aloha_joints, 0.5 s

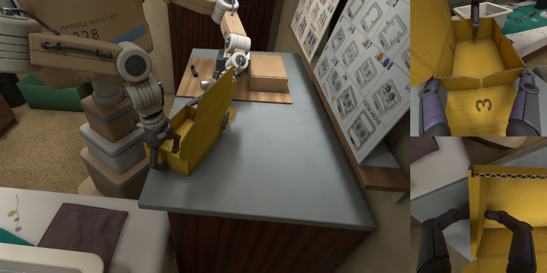R joints 97 10 -111 76 -63 5 58, 475 -117 16, 13 10 -99, -18 98 8, 21, tips 0 -20 128, 0 17 129. L joints 70 41 -92 85 -25 27 142, 443 80 41, 7 -88 -47, -100 -8 0, 126, tips 0 83 142, 0 -77 144. Torso joints 448. Base. Camera 844 -422 535, -46 58 -67, 78 62 1
[1.213, 0.713, -1.608, 1.489, -0.432, 0.473, 2.481, 1.00, 0.000, 0.083, 0.142, 0.000, -0.077, 0.144, 1.695, 0.174, -1.943, 1.332, -1.095, 0.088, 1.016, 0.17, 0.000, -0.020, 0.128, 0.000, 0.017, 0.129, 0.448, 0.000, 0.000, 0.000]

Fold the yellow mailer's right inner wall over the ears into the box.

[1.209, 0.706, -1.606, 1.487, -0.427, 0.463, 2.485, 1.00, 0.000, 0.062, 0.150, 0.000, -0.059, 0.150, 1.700, 0.107, -1.985, 1.290, -1.131, 0.079, 1.033, 0.05, 0.000, -0.011, 0.124, 0.000, 0.010, 0.126, 0.448, 0.000, 0.000, 0.000]
